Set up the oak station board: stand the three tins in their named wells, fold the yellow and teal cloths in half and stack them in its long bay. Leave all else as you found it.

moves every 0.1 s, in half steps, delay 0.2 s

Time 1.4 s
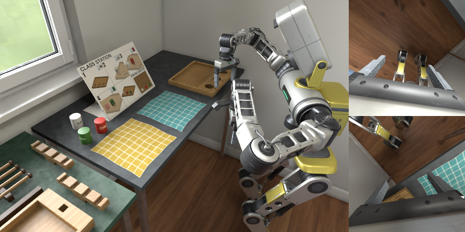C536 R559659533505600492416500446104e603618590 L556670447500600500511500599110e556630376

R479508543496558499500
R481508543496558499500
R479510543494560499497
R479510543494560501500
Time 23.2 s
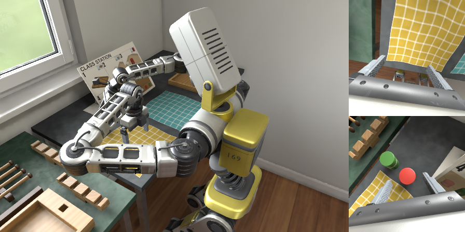C536 R410676485450585484469500595082e504626523 L458670438500600500552500585110e429630374

R483554494
R481552494
R483538494
R489522496502500502460
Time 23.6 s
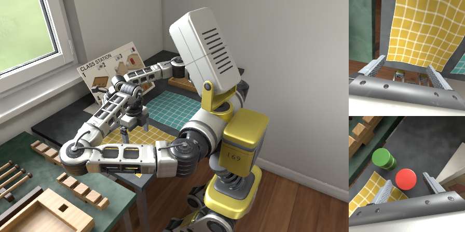C536 R406686484450585484469500595082e501631520 L458670438500600500552500585110e429630374

R494510499502500502460
R496506499500500500468
hold
hold
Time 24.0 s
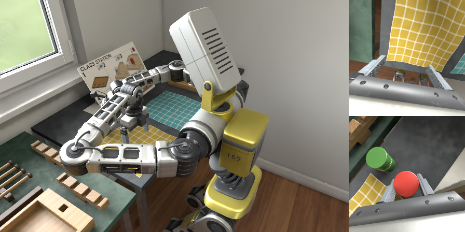C536 R404690483449585484469499595052e499634518 L459670438500600500552500585110e429630374

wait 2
R502492502
R507478508
R526458524500504500500
R548452543500508500500
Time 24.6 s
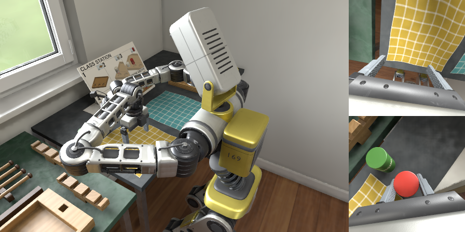C536 R404690483449585484469500595052e499634518 L458670438500600500552500585110e429630374

R567462561500512500500e562460564
R577476569498514500500e574466567
R582488575498514500500
R584494575500514498500
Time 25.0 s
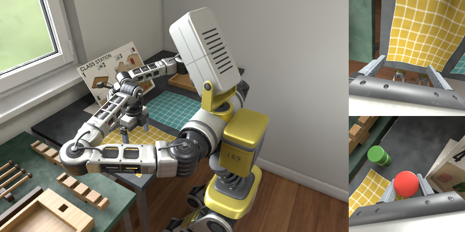C536 R413681492448584487475499597052e508627528 L458670438500600500552500585110e429630374

R584500575500514498500
R584502575500514498500
R584504577500514498500
R584504577500514500500e595502532
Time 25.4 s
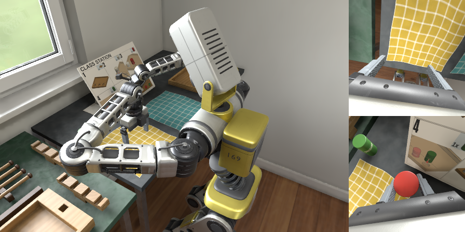C536 R431679508447584492485500599052e526624541 L458670438500600500552500585110e429630374

R584502577500514500500
R582500577500516500500
R580498578500516498500
R580496578500516498500
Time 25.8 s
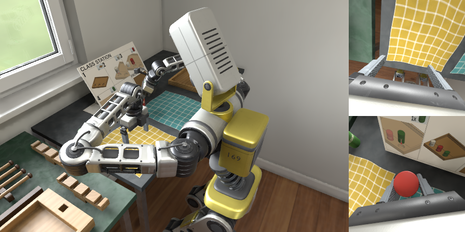C536 R450680525446584498496500600052e547625548 L458670438500600500552500585110e429630374

R580496578500516500500
R579496580500518500500
R579494580500518498500
R577492580500518500500
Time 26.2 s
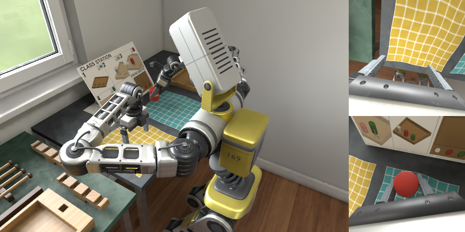C536 R467679542446584505508500600052e568629549 L458670438500600500552500585110e429630374

R577490582500518500500
R576490584500518500500
R577488582500518500500
R577488582500520498500
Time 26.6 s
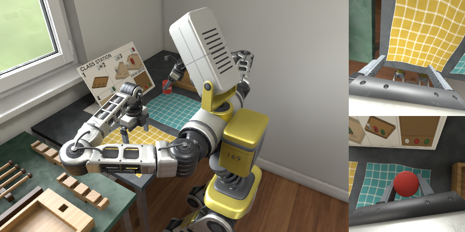C536 R485678559448584512522500598052e585634546 L458670438500600500552500585110e429630374

R577488580500520498500
R580488578500520500500
R584488575500520500500
R587488572500520500500e531520480 Le498500500
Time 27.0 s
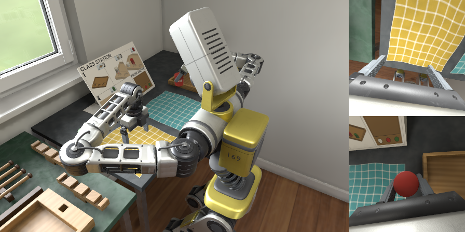C536 R502675577450585519535500594052e596637541 L458670438500600500552500585110e429630374

R590490566500522500500
R593490561500522500500
R599492552500522498500
R603492542500522498500
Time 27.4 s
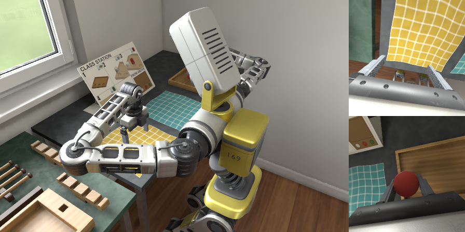C536 R521673593453584526549500587052e603641537 L458670438500600500552500585110e429630374

R608496533500522500500
R607504527500522500500e531526468
R594522520500520500500e527528469
R576538516500516500500
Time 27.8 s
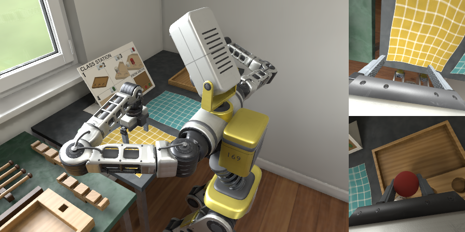C536 R543671602459585533563500578052e611644530 L458670438500600500552500585110e429630374

R545536510
R518526504500504498500
R502516500
R500508500
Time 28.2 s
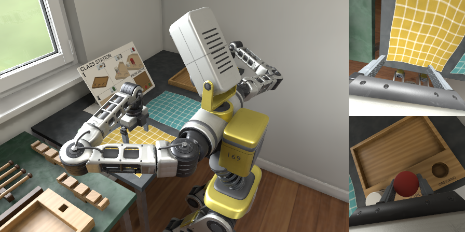C536 R560678606462585538571501570052e616649524 L459670438500600500552500585110e429630374

hold
R500500500
R500500500
hold
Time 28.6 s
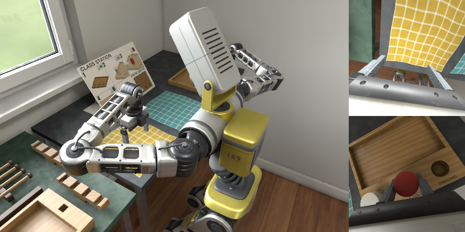C536 R560680606463585538572500570052e616649524 L458670438500600500552500585110e429630374

hold
R500502498
R502506498
R502510498
R500510498
R500510498
R500512500
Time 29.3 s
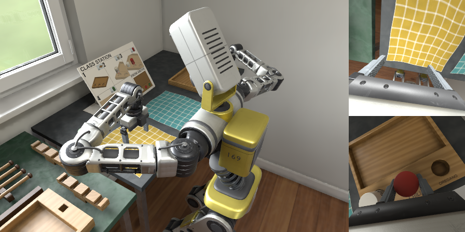C536 R561681606463585538572500570052e616649524 L458670438500600500552500585110e429630374

R500512500
R500510500
R500510500
R500510500
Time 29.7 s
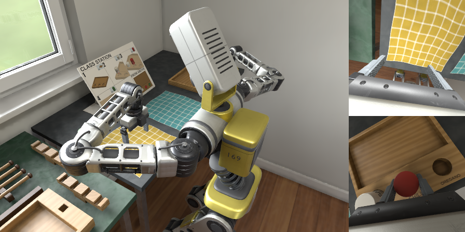C536 R561684605463585538572500570052e617649523 L458670438500600500552500585110e429630374

R500512500
R500510500
R500508500
hold
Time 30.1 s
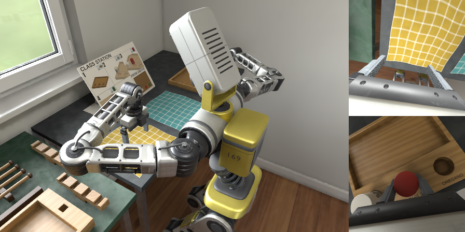C536 R560686605463585538572500570052e617649523 L458670438500600500552500585110e429630374

hold
R500500502500500500500
hold
hold
hold
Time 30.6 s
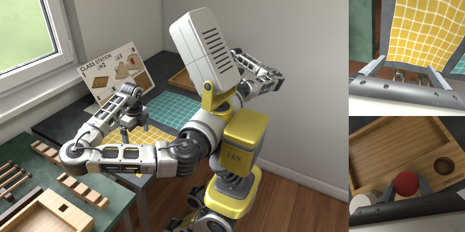C536 R560686605463584539572500570052e617650523 L458670438500600500552500585110e429630374

R500502500500500500529
hold
hold
hold
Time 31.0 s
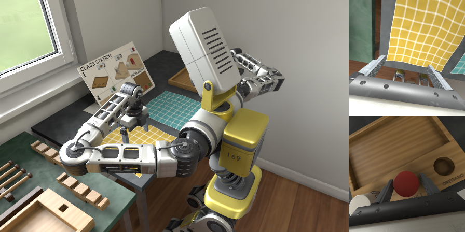C536 R560687606463584539572500570081e617650523 L458670438500600500552500585110e429630374

hold
R501492496498500500500
R504482493
R507458487
R510430482500498500500
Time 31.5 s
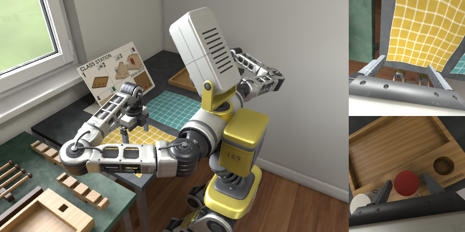C536 R561686605463585538572500570081e617649523 L458670438500600500552500585110e429630374

R502414472502494502500e503500496
R486412458502488502500e500504498
R459448451503482505500e500504498
R429500448505478505500e503506495
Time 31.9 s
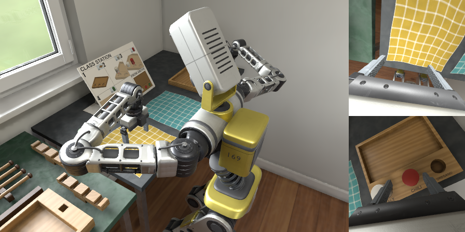C536 R561670600461584538570500572081e618649521 L458670438500600500552500585110e429630374

R412528443505478505500e503506495
R409526438503478505500e500508498
R410518432501480504500e497502504
R411512430501482504500e491494512
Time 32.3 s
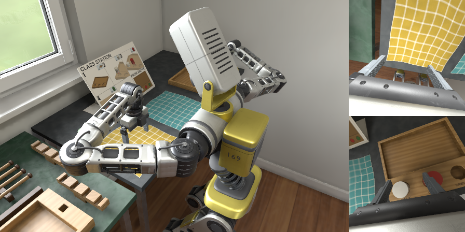C536 R546670588453581534558499582081e619650521 L458670438500600500552500585110e429630374

R411508428501482504500e488490518
R413506428501482504500e483488523
R413502426499484504500e475486530
R415500427499484504500e470482535
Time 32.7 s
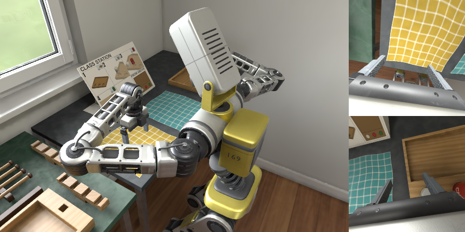C536 R526672573446580528546500589081e617649523 L458670438500600500552500585110e429630374

R415498427502484502500e465476540
R416496425502486502500
R416494425500486502500
R418496425500486502500
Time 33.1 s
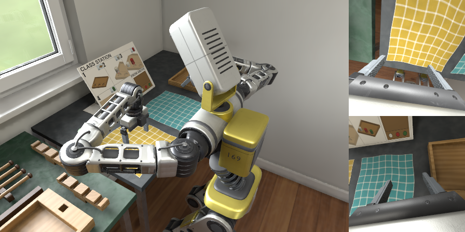C536 R508672557442578522535500594081e610645531 L458670438500600500552500585110e429630374

R416496425499486504500
R416496425501486504500
R416494425502484502500
R418494425500484502500e404454531
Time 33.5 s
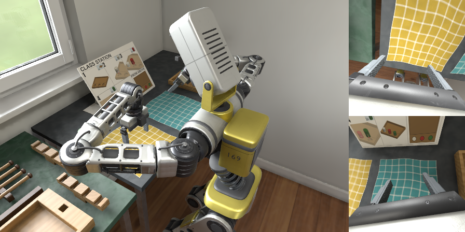C536 R489671540438577516525500597081e596637541 L458670438500600500552500585110e429630374

R418494425499486504500e401458524
R417492427501486504500e395462515
R416496425499484504500e391468505
R416494425499486504500e392474498
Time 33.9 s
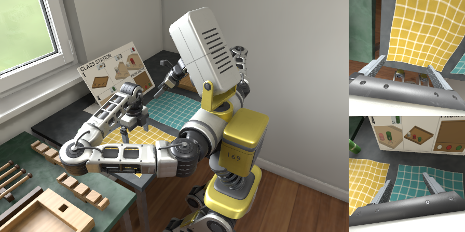C536 R471670524436576509514500599081e575628548 L458670438500600500552500585110e429630374

R418492423499486504500e394478490
R418492425501484504500e396480480
R417494427501484504500e403486475
R418492425499484504500e405490468
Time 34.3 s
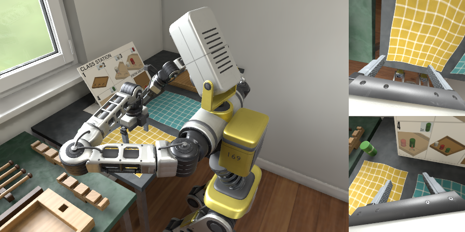C536 R452668507433574502503500600081e551622548 L458670438500600500552500585110e429630374

R416490425499486504500e408494462
R415492427499486504500e411500457
R415496429499484504500e418502452
R415500429499484504500e421504447
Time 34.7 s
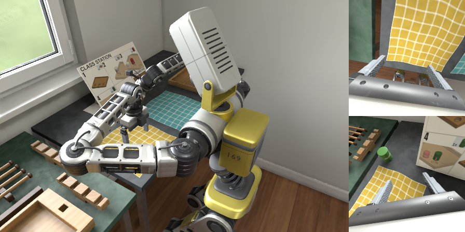C536 R434667491432573494492500600081e529619541 L459670438500600500552500585110e429630374

R414508431501486504500
R414514435499488504500
R420526444499490504500
R428536456499492504500
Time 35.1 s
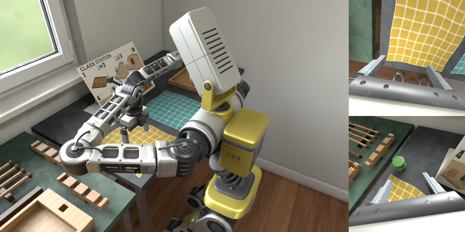C536 R415668475431572486481500598081e511620529 L458670438500600500552500585110e429630374

R445536472499494504500
R468528489
R485516501
R493506503
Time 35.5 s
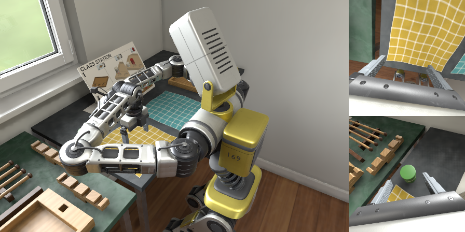C536 R401675466431570482475501597081e499628517 L458670438500600500552500585110e429630374

R496502501
hold
hold
hold
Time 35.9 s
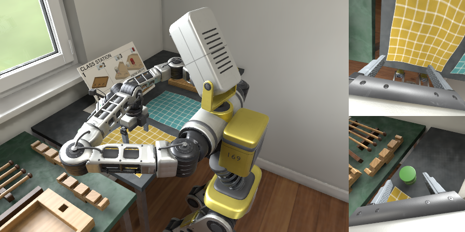C536 R400677466431570482475501597081e498629516 L458670438500600500552500585110e429630374

hold
R496506499
R490516498
R480530496
R473540494502500500500
R467544493
